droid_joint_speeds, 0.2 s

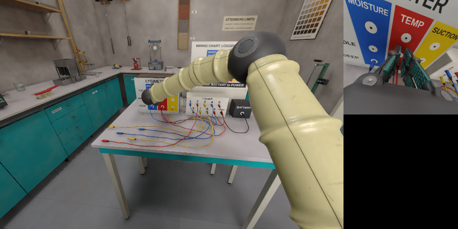R joints 128 -5 45 81 59 53 111, 978 172 999, 93 -7 -36, -7 -100 1, 12. Torso joints 442. Base. Camera 141 9 1318, 88 9 -47, 10 -99 0

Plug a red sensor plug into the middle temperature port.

[-0.03, 0.01, -0.01, -0.05, 0.00, -0.04, -0.04, 1.00, 0.000, 0.000, 0.000, 0.00]
